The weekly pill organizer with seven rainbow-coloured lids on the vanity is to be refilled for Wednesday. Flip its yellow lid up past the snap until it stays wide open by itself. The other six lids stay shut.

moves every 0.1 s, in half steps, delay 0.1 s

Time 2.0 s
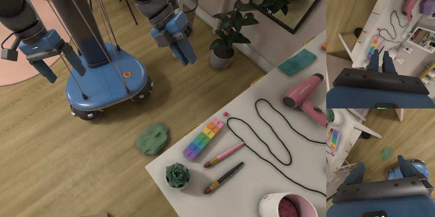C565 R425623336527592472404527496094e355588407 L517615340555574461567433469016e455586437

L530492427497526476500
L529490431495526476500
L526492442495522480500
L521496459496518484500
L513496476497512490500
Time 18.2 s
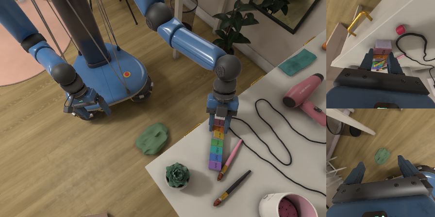C565 R425696336527592472404527496094e355661407 L544668308501586449597486480040e493625400

L494500503500528500500
L492500503500530500500
L492500503500528500500
L492500503500528500500
L492500503500528500500
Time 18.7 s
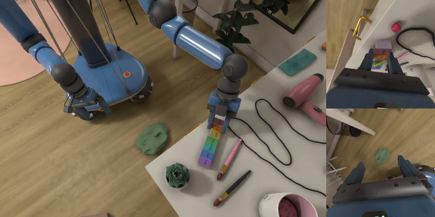C565 R425696336527592472404527496094e355661407 L542668309489586450589486457040e497620399

L492500503500528500500
L492500503500528500500
L494500503500524500522
L496500503502514500500
hold
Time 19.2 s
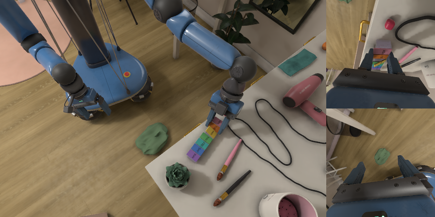C565 R425696336527592472404527496094e355661407 L540668310477586454575486436040e501612396

L498500500500500500500
L500500500
hold
hold
hold
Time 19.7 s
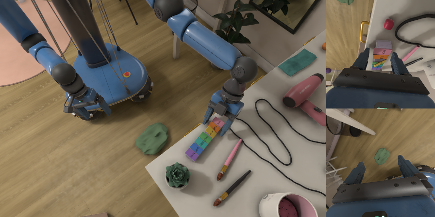C565 R425696336527592472404527496094e355661407 L540668310476586455574486434062e501611396

L498478500500496502500
L494456501498490502500
L492456501494480503500
L490466501491470505500
L488472502489466508500
